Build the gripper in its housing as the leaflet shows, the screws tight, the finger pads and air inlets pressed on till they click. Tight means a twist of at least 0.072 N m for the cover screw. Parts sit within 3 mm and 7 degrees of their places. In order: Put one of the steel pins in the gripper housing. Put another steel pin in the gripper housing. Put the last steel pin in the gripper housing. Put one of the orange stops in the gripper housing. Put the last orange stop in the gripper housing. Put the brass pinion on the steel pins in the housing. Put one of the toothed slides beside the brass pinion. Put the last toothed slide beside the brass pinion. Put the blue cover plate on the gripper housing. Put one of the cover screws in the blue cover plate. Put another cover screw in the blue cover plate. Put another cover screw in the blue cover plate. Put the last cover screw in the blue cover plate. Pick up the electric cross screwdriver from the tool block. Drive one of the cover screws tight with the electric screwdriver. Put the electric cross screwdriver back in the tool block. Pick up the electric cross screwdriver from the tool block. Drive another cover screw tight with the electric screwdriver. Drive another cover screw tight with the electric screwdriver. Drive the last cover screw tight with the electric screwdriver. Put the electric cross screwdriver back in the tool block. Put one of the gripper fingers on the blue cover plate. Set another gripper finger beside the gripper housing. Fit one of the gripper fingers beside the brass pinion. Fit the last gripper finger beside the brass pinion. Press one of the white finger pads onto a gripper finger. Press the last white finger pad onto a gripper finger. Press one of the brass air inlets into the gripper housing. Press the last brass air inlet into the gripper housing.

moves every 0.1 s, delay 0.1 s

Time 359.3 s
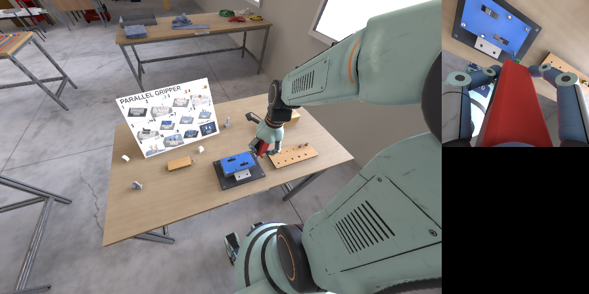C554 R541622335499600502595501531042t500469646i526515646m479514645e544507264

hold
hold
hold
hold
hold
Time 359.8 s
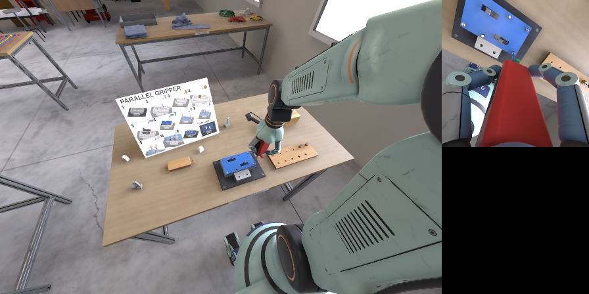C554 R541622335499600502595501532042t500469646i526515646m479514645e544507264

hold
hold
hold
hold
hold
